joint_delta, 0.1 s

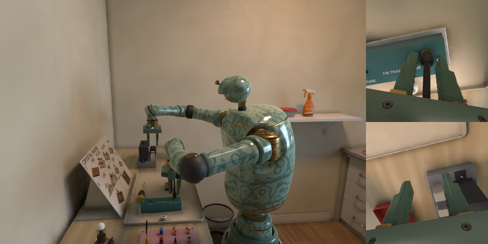R joints 105 57 -87 92 133 -119 -14, 529 -345 184, 0 0 -100, 100 -1 0, 40. L joints 95 27 -94 114 115 -105 6, 420 75 84, 1 1 -100, -92 40 0, 26. Torso joints 266. Base. Camera 472 1038 605, -9 -98 -20, -100 9 0

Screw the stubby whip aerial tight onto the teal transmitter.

R499500500500500500500500 L532499465501496543758500 B500500500
